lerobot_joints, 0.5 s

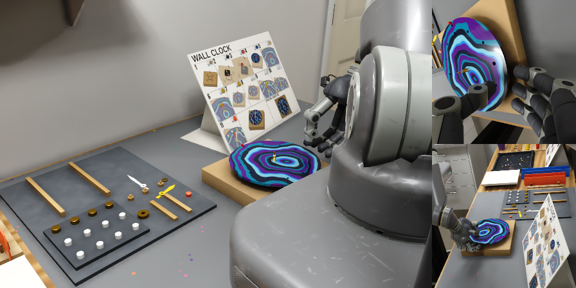R joints 50 50 -8 89 11 79 7, 441 -366 94, 15 50 -85, -24 -81 -53, 24, tips 0 -25 175, 30 23 178, 0 23 178, -30 24 178. Torso joints 797. Base. Camera -107 379 529, 71 -55 -44, -62 -79 -1
{"j1.pos": 50.3, "j2.pos": 50.2, "j3.pos": -8.3, "j4.pos": 89.4, "j5.pos": 10.7, "j6.pos": 79.1, "j7.pos": 7.0, "grip.pos": 16, "thumb_x.pos": 0.0, "thumb_y.pos": -24.5, "thumb_z.pos": 175.3, "index_x.pos": 30.3, "index_y.pos": 22.9, "index_z.pos": 177.6, "middle_x.pos": 0.0, "middle_y.pos": 23.3, "middle_z.pos": 177.6, "ring_x.pos": -30.3, "ring_y.pos": 24.1, "ring_z.pos": 177.9, "t1.pos": 797.1, "forward.pos": 0.0, "left.pos": 0.0, "turn_left.pos": 0.0}

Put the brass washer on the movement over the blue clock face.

{"j1.pos": 31.0, "j2.pos": 35.6, "j3.pos": -18.6, "j4.pos": 104.9, "j5.pos": 8.8, "j6.pos": 55.3, "j7.pos": 28.3, "grip.pos": 16, "thumb_x.pos": 0.0, "thumb_y.pos": -24.6, "thumb_z.pos": 174.9, "index_x.pos": 30.3, "index_y.pos": 22.6, "index_z.pos": 177.7, "middle_x.pos": 0.0, "middle_y.pos": 22.9, "middle_z.pos": 177.6, "ring_x.pos": -30.3, "ring_y.pos": 22.2, "ring_z.pos": 177.8, "t1.pos": 797.0, "forward.pos": 0.0, "left.pos": 0.0, "turn_left.pos": 0.0}
